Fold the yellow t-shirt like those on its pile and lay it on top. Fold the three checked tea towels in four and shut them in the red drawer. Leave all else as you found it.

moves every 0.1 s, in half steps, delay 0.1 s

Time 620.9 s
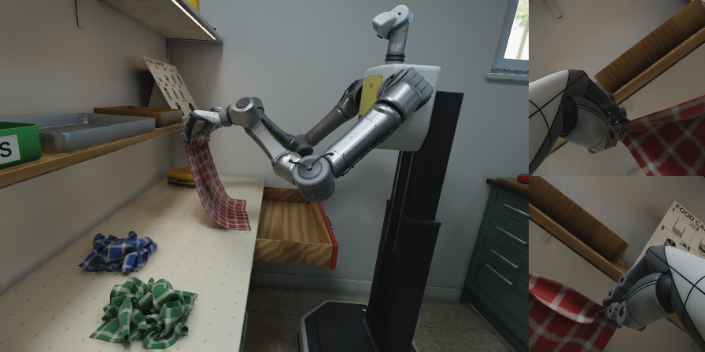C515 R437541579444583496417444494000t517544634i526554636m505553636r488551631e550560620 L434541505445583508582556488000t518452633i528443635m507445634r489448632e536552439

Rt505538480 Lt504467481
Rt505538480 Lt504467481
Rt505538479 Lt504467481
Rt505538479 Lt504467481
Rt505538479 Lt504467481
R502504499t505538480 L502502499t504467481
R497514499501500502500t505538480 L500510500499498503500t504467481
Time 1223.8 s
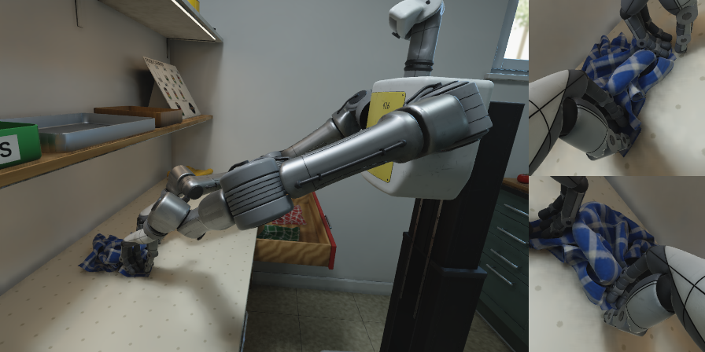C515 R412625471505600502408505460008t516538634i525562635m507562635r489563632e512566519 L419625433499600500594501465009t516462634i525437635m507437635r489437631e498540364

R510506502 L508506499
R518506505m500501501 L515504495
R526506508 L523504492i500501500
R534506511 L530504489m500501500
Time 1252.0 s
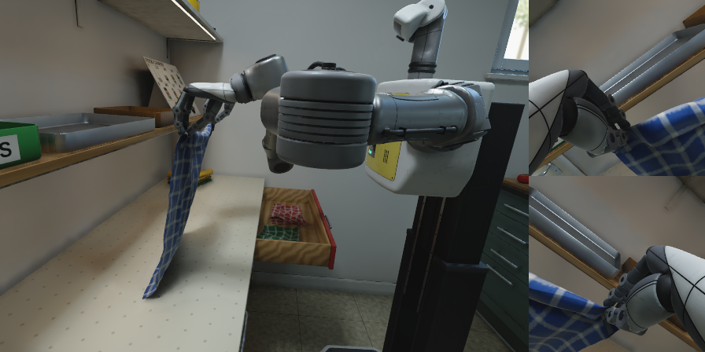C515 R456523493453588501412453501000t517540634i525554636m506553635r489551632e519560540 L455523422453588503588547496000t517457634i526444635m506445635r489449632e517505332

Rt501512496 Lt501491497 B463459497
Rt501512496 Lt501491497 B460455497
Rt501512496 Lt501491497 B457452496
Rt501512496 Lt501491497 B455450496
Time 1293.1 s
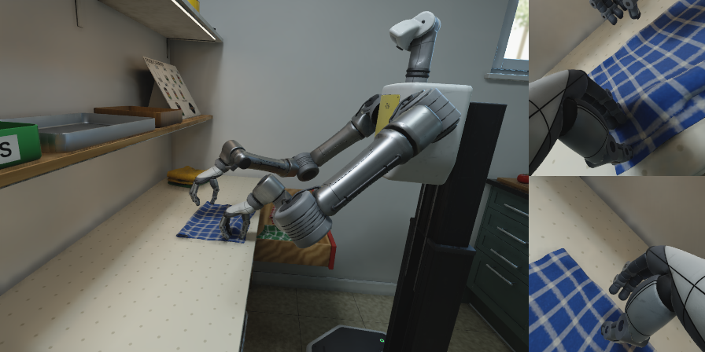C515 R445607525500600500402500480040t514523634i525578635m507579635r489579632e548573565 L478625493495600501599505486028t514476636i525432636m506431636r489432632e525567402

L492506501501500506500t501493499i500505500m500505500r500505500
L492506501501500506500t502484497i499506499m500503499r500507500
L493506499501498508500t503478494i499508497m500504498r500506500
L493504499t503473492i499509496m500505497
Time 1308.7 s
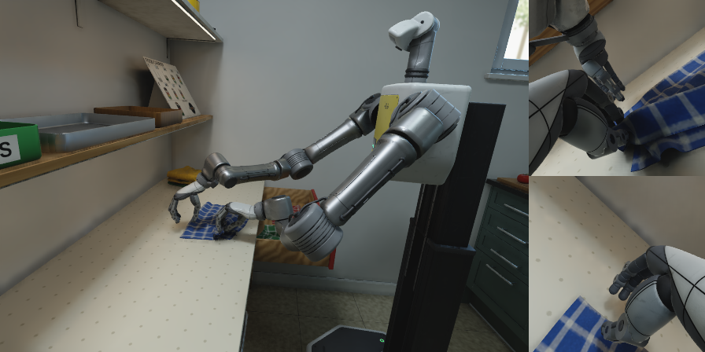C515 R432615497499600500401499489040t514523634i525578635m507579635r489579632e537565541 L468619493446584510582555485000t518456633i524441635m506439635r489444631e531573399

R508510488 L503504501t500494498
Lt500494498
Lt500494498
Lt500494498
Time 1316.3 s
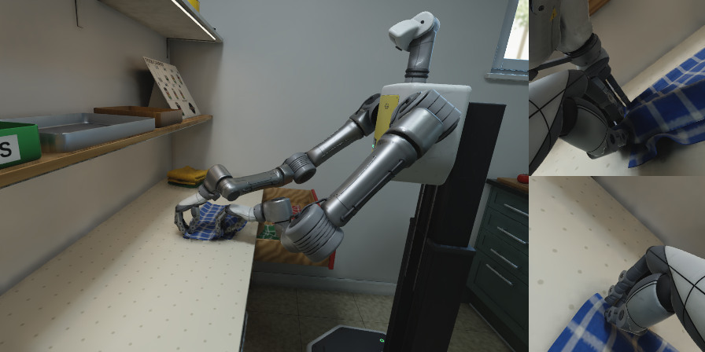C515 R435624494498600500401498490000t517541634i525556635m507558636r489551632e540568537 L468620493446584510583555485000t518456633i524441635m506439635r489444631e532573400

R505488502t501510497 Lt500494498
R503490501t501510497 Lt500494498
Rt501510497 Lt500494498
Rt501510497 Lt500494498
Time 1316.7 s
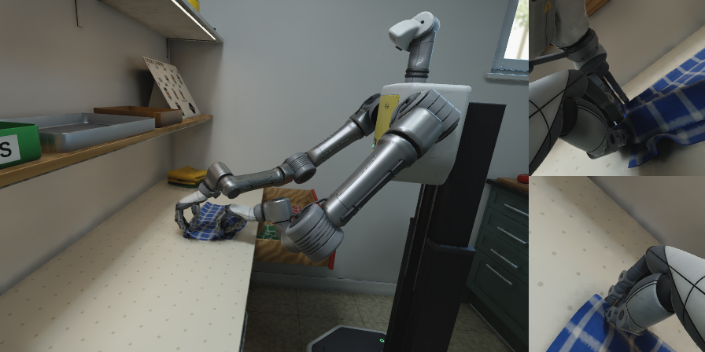C515 R435622494498600499401498490000t517541634i525556635m507558636r489551632e540568538 L468620493446584510582555485000t518456633i524441635m506439635r489444631e532573400

Rt501510497 Lt500494498
Rt501510497 Lt500494498
Rt501510497 Lt500494498
R504492505500502500500t501510497 L503492503t500494498
R505484506t501510497 L504486505500502500500t500494498
R504478509t501510497 L504480509t500494498
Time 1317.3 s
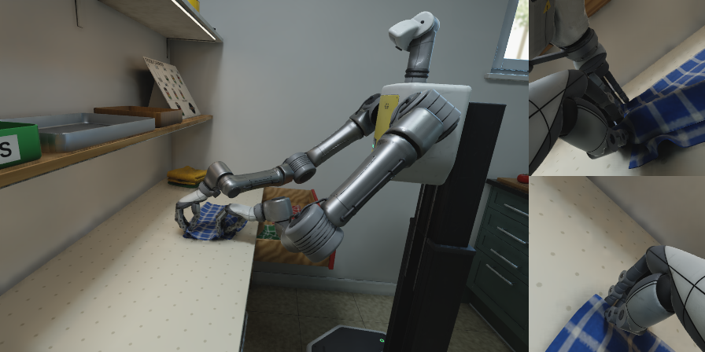C515 R435621495499600500400499491000t517541634i525556635m507558636r489551632e540568538 L468619493446584510583555485000t518456633i524441635m506439635r489444631e532573400

R505472511t501510497 L505476511498502501500t500494498
R507468515500502500500t501510497 L506472513498502501500t500494498
R507468516t501510497 L508470512500504500500t500494498
R507466515500502500500t501510497 L507470510t500494498e487486501
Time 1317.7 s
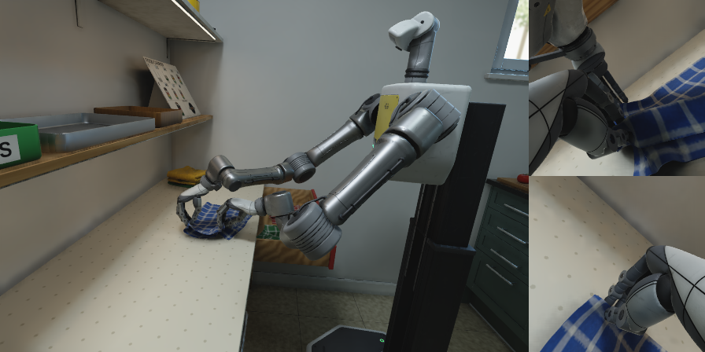C515 R436616497498600500400498492000t517541634i525556635m507558636r489551632e540569541 L469614496447584511582555483000t518456633i524441635m506439635r489444631e531572400

R507466515500502500500t501510497 L507470510500502500500t500494498
R505466515500502500500t501510497 L506470513498504501500t500494498
R505468515500502500500t501510497 L506470513t500494498
R506468513t501510497e490490518 L506472508500502500500t500494498
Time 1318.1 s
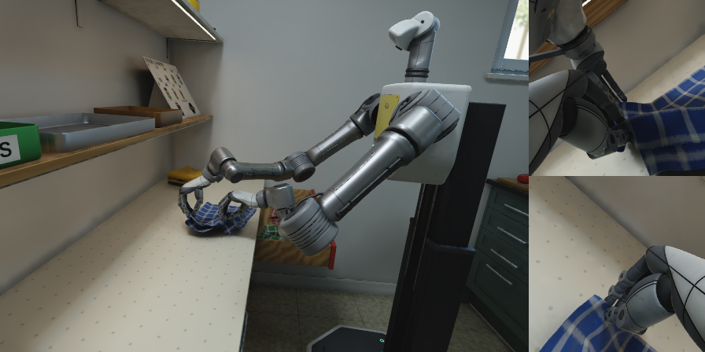C515 R437609500498600499400498493000t517541634i525556635m507558636r489551632e540569545 L470608498447584512582554481000t518456633i524441635m506439635r489444631e529570400

R505474511500502500500t501510497e488486521 L506476508500502500500t500494498
R504478509t501510497e489486518 L505482506t500494498
R503484507t501510497e491486513 L502486505t500494498
R503492503t501510497e492490506 L503492503t500494498
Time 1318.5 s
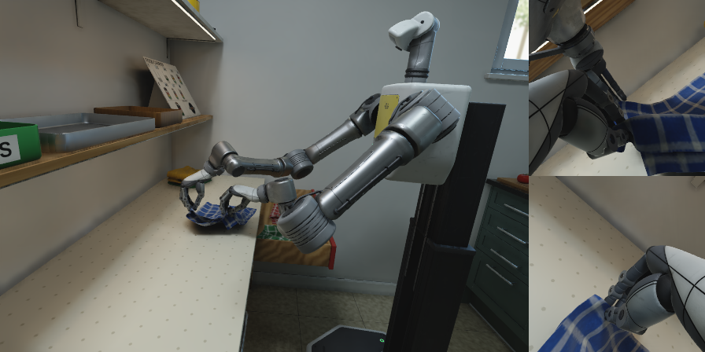C515 R437604502498600500400498494000t517541634i525556635m507558636r489551632e539567549 L471604499447584512582554480000t518456633i524441635m506439635r489444631e527569400

Rt501510497 Lt500494498
Rt501510497 Lt500494498
Rt501510497 Lt500494498
Rt501510497 Lt500494498
Rt501510497 Lt500494498
R503496501t501510497 L501498502500502500500t500494498
R503492507500502500500t501510497 L503492503500504500500t500494498
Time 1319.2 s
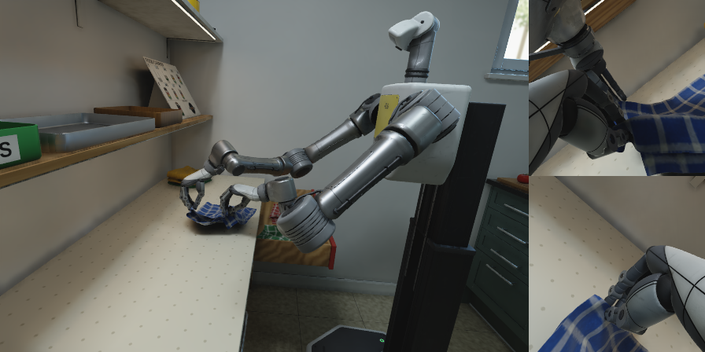C515 R437603503498600499400498494000t517541634i525556635m507558636r489551632e538566551 L471603499447584512582554480000t518456633i524441635m506439635r489444631e527568401

R507484515500506500500t501510497e493490519 L505484506500506500500t500494498
R509476524500508500500t501510497e492484535 L508476512500510500500t500494498
R510470533500508500500t501510497i498492498e495486533 L507468516498514501500t500494498
R510466537498510501500t501510497 L508464518497516499500t500494498
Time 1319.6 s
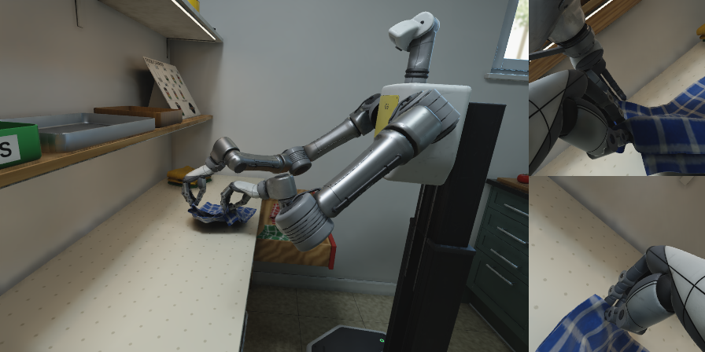C515 R438600506498600500400498499000t517541634i525556635m507558636r489551632e538565555 L472600501448584515580554475000t518456633i524441635m506439635r489444631e526567400

R511462539498512501500t501510496i498492497m500494497 L508464518497516499500t500494498e478470495
R511462539499512498500t501511496i498492497m500494498 L506462519500516500500t500494498e476468496
R512464541499512498500t501511496 L505462520500518500500t500494498
R512464541500512500500t501512497 L504464518497518499500t500494498
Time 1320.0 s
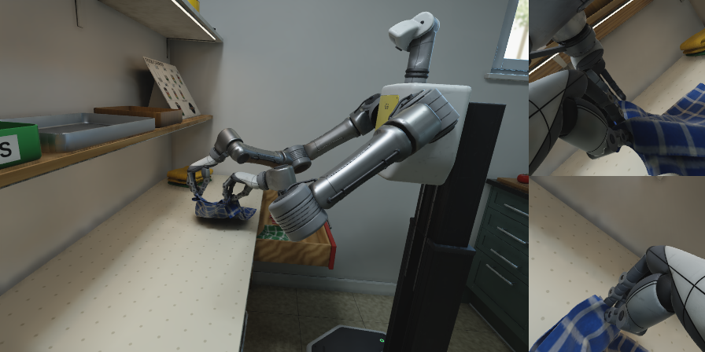C515 R440592515498600499400498507000t517540634i525555636m507557636r489551632e538564561 L473592506450584520577554465000t518456633i524441635m506439635r489444631e521561398

R510464542500512500500t501512497 L505464520497516499500t500494498
R510464542500512500500t501512496 L503464521500518500500t500494498
R510464542500514500500t501512496 L500462520500518500500t500494498
R511464543500514500500t501512496i498492497m499494497 L499464518497520499500t500494498e478458495
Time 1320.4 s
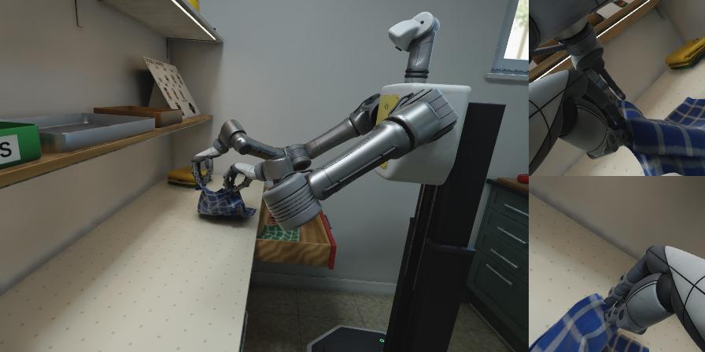C515 R442585524497600498401497517000t517540634i525555636m507557636r489551632e539564566 L473585510453585525571553454000t518456633i524441635m506439635r489444631e517555397

R511464543500516500500t501512496 L498464519497522499500t500494498e477452493
R511464543500516500500t501512496 L496464520500522500500t500494498e479454492
R511464543500516500500t501512496 L495464518500522500500t500494498
R510466542498516501500t501512496 L493464519497524499500t500494498
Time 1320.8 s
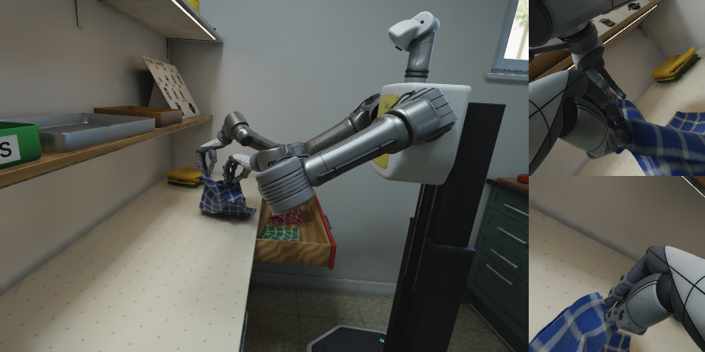C515 R444577533497600498404497528000t517540634i525555636m506556636r489551632e540563570 L472578515458585531563552443000t518456633i524441635m506440635r489444631e513545396

R509466544500516500500t501513496 L491464519497524499500t500494498
R509468544500516500500t501513496 L489466520497522499500t500494498
R510468542500516500500t501513496e497484517 L489468520497522499500t500494498
R510470542500516500500t501512496 L489470520498524501500t500494498
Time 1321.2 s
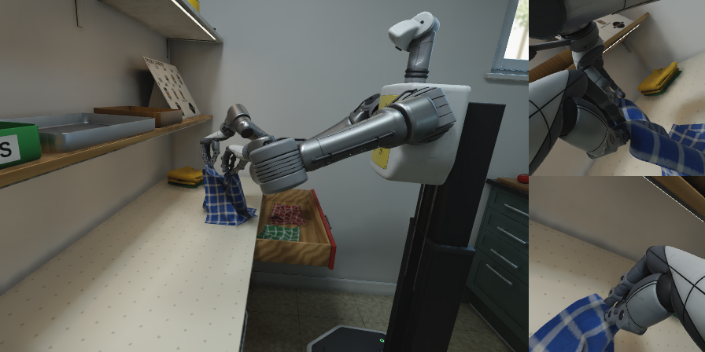C515 R445571543496600497408497540000t517540634i525555636m506556636r489551632e540561573 L470571519465586536553550431000t518456633i524441635m506440635r489444631e509535396

R510472542500516500500t501512496 L489472520500524500500t500494498
R509474540500516500500t501512496 L489474520499522498500t500494498
R507474541500518500500t501513496 L486474522497522499500t500494498
R507476541500518500500t501513496 L487474524497522499500t500494498
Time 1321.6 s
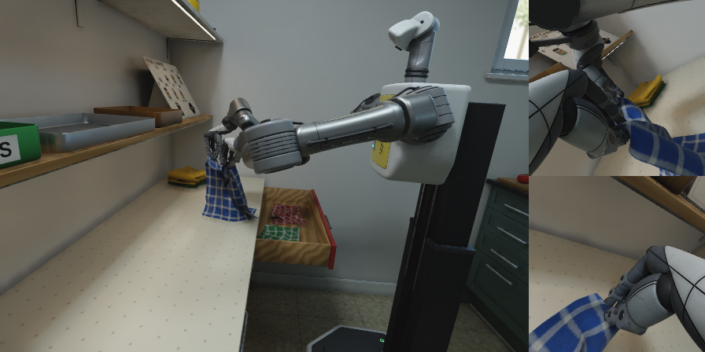C515 R447565552495600498414497551000t517540634i525555636m506556636r489551632e540559576 L467565524471587540540549422000t518456633i524441635m506440635r489444631e505525397

R509476540500516500500t501512496 L485474525497522499500t500494498
R508478538501516502500t501512496 L482476524498522501500t500494498
R508478538499516503500t501513496 L482478524498522501500t500494498
R507480534498514501500t501513496 L483482521497520499500t500494498
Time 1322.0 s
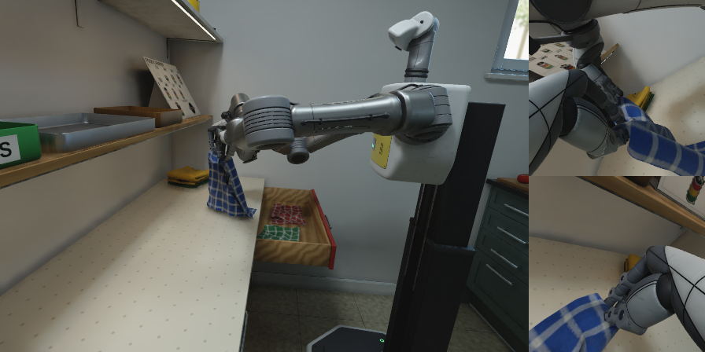C515 R448560561494600498421497561000t517540634i525555636m506556636r489551632e540557579 L464561530478588543526547416000t518456633i524441635m506440635r489444631e502514402

R506484528500512500500t501513496 L484482518499518498500t500494498
R505488522502510499500t501512496 L489486514500514500500t500494498
R504490514500508500500t501512496 L493490510500510500500t500494498
R505492506t501512496 L497494503t500494498
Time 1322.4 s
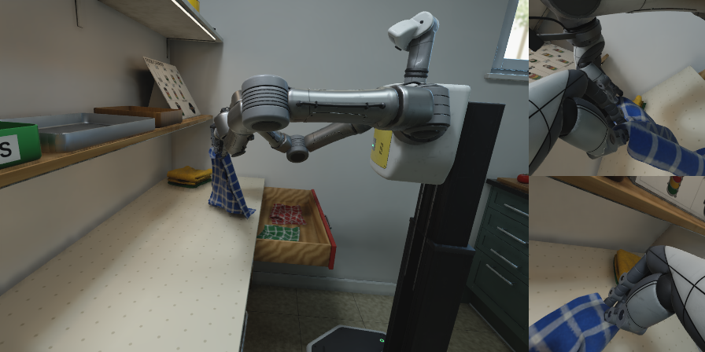C515 R449558567494600498426497568000t517540634i525555636m506556636r489551632e540556580 L460558534484588544516546413000t518456633i524441635m506440635r489444631e500505409

Rt501513496 Lt500494498
R502498499502500499500t501513496 Lt500494498
Rt501512496 Lt500494498
Rt501512496 Lt500494498
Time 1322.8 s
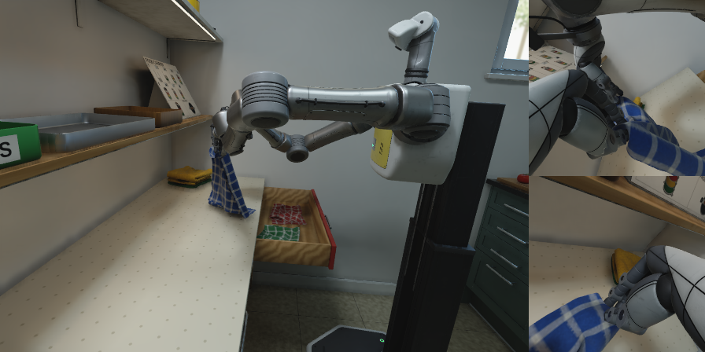C515 R449557567494600498427497568000t517540634i525555636m506556636r489551632e540556580 L460557534485588544515546413000t518456633i524441635m506440635r489444631e500503410

R504498498t501512496 Lt500494498
Rt501513496 Lt500494498
Rt501513496 Lt500494498
Rt501512496 L503498497t500494498
Rt501512496 Lt500494498
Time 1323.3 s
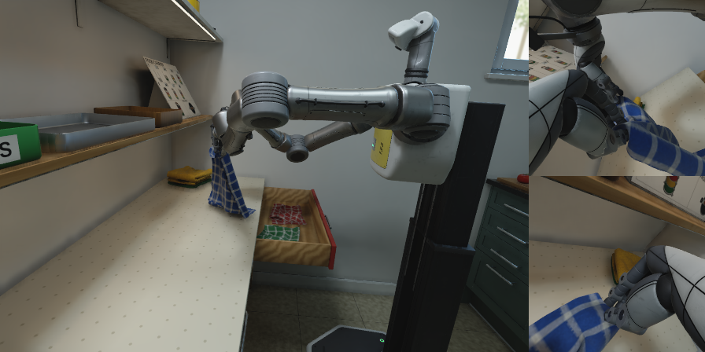C515 R449557567494600498427497568000t517540634i525555636m506556636r489551632e540556580 L460557534485588544515546413000t518456633i524441635m506440635r489444631e500503410

Rt501512496 Lt500494498
Rt501513496 Lt500494498
Rt501513496 Lt500494498
Rt501512496 Lt500494498
Rt501512496 Lt500494498 B500499499
Rt501512496 Lt500494498 B498491490
Rt501513496 Lt500494498 B494478475
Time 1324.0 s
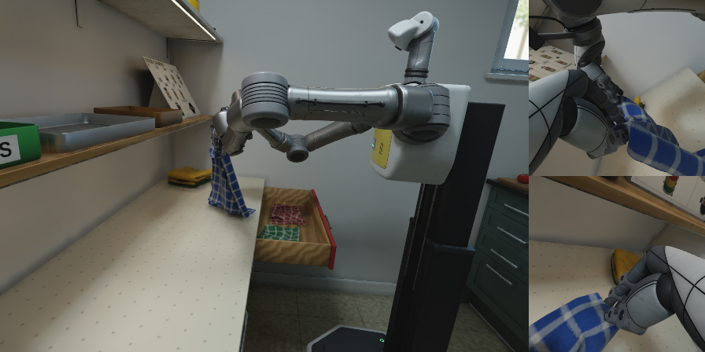C515 R449557567494600498427497568000t517540634i525555636m506556636r489551632e540556580 L460557534485588544515546413000t518456633i524441635m506440635r489444631e500503410

Rt501513496 L507498510498500501500t500494498 B489465461
Rt501512496 Lt500494498 B485454449
Rt501512496 Lt500494498 B483447441
Rt501512496 Lt500494498 B482444437
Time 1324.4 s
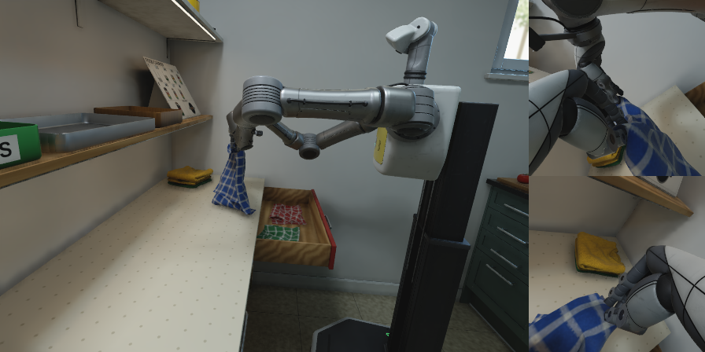C515 R470558606494600499437497578000t517540634i525555636m506556636r489551632e558556603 L476557572491588546503546411000t518456633i524441635m506440635r489444631e499503438

Rt501513496 Lt500494498 B482446440
Rt501513496 Lt500494498 B485453446
Rt501512496 Lt500494498 B488463457
Rt501512496 Lt500494498 B492475471
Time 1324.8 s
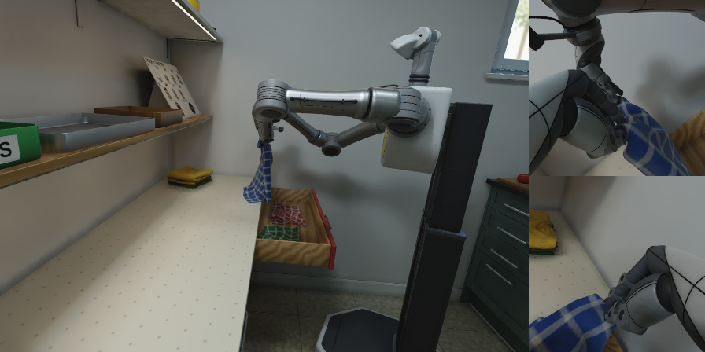C515 R505557652493600499451497587000t517540634i525555636m506556636r489551632e591556633 L506557617498589546488546412000t518456633i524441635m506440635r489444631e505503481

Rt501512496 Lt500494498
Rt501512496 Lt500494498
Rt501512496 Lt500494498
Rt501512496 Lt500494498
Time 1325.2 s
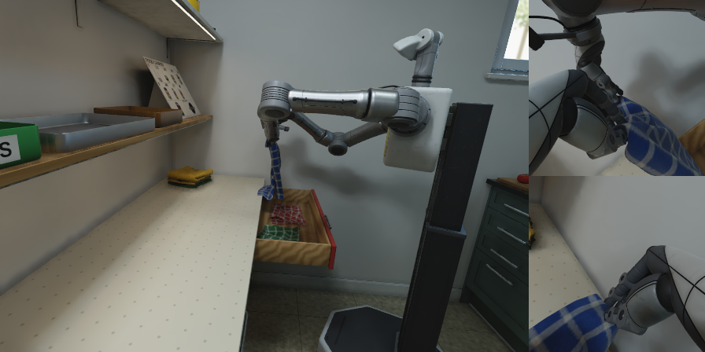C515 R512557658494600500454497589000t517540634i525555636m506556636r489551632e602555641 L511557623500588547485546413000t518456633i524441635m506440635r489444631e508503493

Rt501512496 Lt500494498
Rt501513496 Lt500494498
Rt501513496 Lt500494498
Rt501512496 Lt500494498
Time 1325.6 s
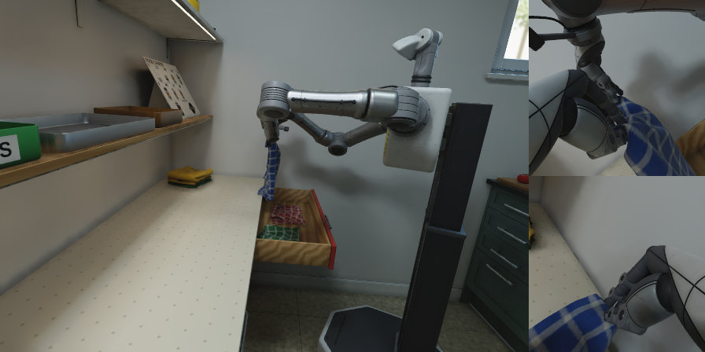C515 R513557659493600500454497589000t517540634i525555636m506556636r489551632e602556641 L512557624500589547485546412000t518456633i524441635m506440635r489444631e508503494

Rt501512496 Lt500494498
Rt501512496 Lt500494498
Rt501513496 Lt500494498
Rt501513496 Lt500494498
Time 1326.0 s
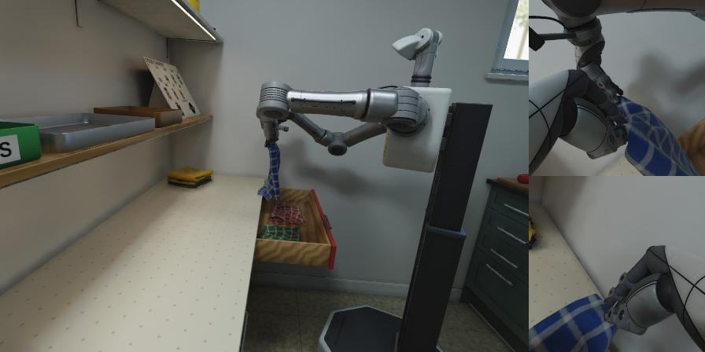C515 R512557658494600500454497589000t517540634i525555636m506556636r489551632e602556641 L511557624500588547485546413000t518456633i524441635m506440635r489444631e508503494

Rt501512496 Lt500494498
Rt501512496 Lt500494498
Rt501512496 Lt500494498
Rt501513496 Lt500494498
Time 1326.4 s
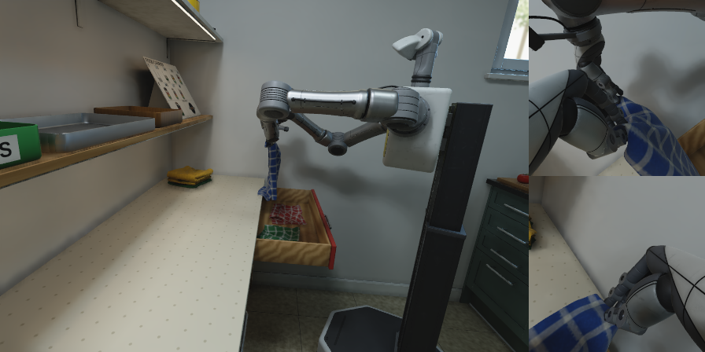C515 R512557659494600500454497589000t517540634i525555636m506556636r489551632e602556641 L511557624500588547485546413000t518456633i524441635m506440635r489444631e508503494

Rt501513496 Lt500494498
Rt501512496 Lt500494498
Rt501512496 Lt500494498
Rt501512496 Lt500494498
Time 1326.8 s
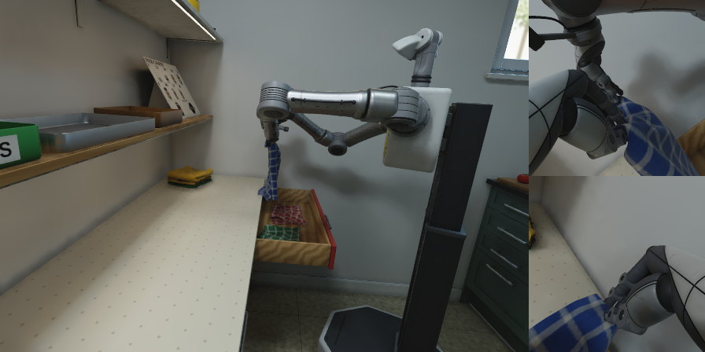C515 R512557659494600500454497589000t517540634i525555636m506556636r489551632e602556641 L511557624500588547485546413000t518456633i524441635m506440635r489444631e508503494

Rt501513496 Lt500494498
Rt501512496 Lt500494498
Rt501512496 Lt500494498
Rt501512496 Lt500494498
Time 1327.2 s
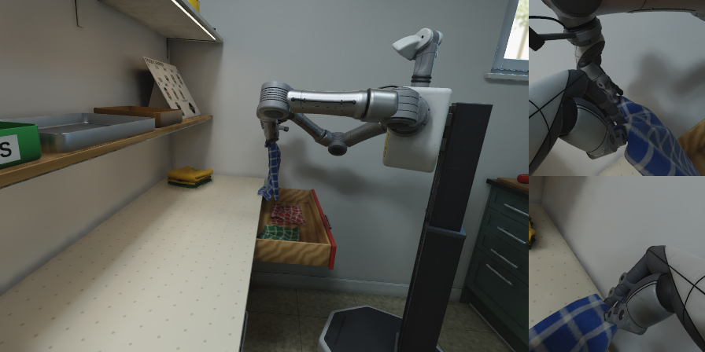C515 R512557659494600500454497589000t517540634i525555636m506556636r489551632e602556641 L511557624500588547485546413000t518456633i524441635m506440635r489444631e508503494

Rt501512496 Lt500494498
Rt501512496 Lt500494498
Rt501512496 Lt500494498
Rt501513496 Lt500494498
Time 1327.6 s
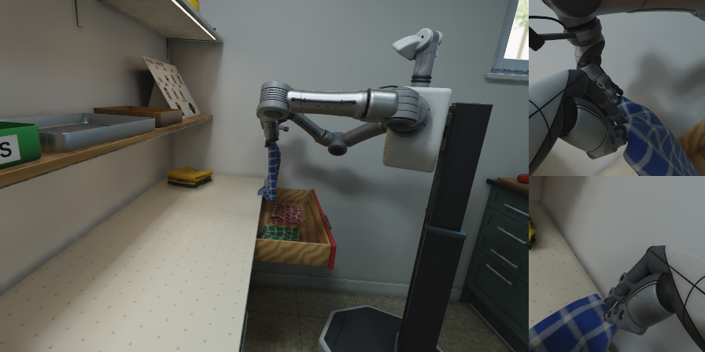C515 R512557659494600500454497589000t517540634i525555636m506556636r489551632e602556641 L511557624500588547485546413000t518456633i524441635m506440635r489444631e508503494

Rt501513496 Lt500494498
Rt501512496 Lt500494498
Rt501512496 Lt500494498
Rt501512496 Lt500494498
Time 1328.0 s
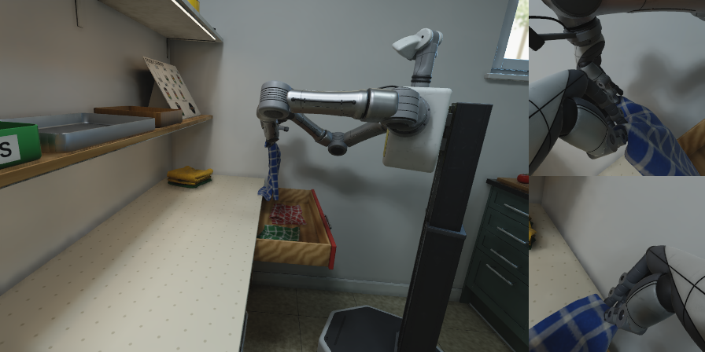C515 R512557659494600500454497589000t517540634i525555636m506556636r489551632e602556641 L511557624500588547485546413000t518456633i524441635m506440635r489444631e508503494

Rt501513496 Lt500494498
Rt501513496 Lt500494498
Rt501512496 Lt500494498
Rt501512496 Lt500494498
